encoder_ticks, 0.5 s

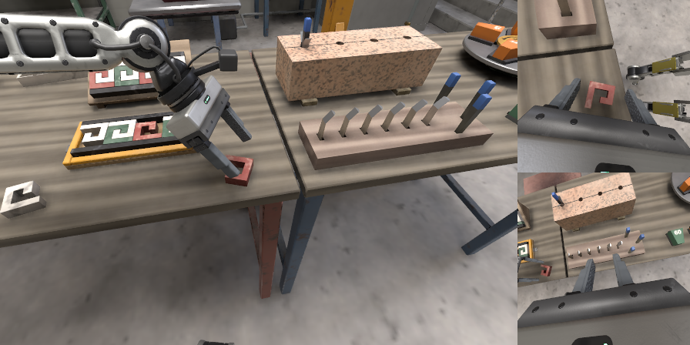R joints 89 59 -42 104 -96 105 25, 471 -298 311, 55 15 -82, 26 -97 0, 33. L joints 98 43 -106 102 -60 54 -51, 429 66 61, -8 -57 -82, -99 13 0, 81. Torso joints 358. Base. Camera 117 6 377, 64 5 -76, 7 -100 0
3059,2720,1571,3235,953,3240,2337,33,3164,2541,843,3214,1370,2659,1469,81,358,0,0,2048

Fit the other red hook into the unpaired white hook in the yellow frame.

3059,2720,1571,3235,953,3240,2337,33,3120,2541,833,3205,1349,2626,1444,81,358,0,0,2048
